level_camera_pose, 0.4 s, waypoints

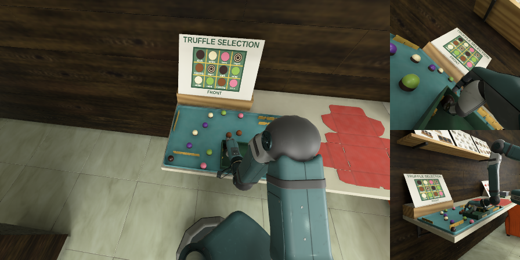R 165 756 376, -2 84 54, -2 -54 84, 19, tips 15 23 125, 15 71 126, 6 43 74. Base. Head 55 58. Camera 797, 0 85 53, 100 0 0
R541689344498584554498446584019t500500500i500500500m500500500 B500500500 E500500

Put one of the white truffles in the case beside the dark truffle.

R541678344499594533496467594019t500499500i500501500m500500499 E499500
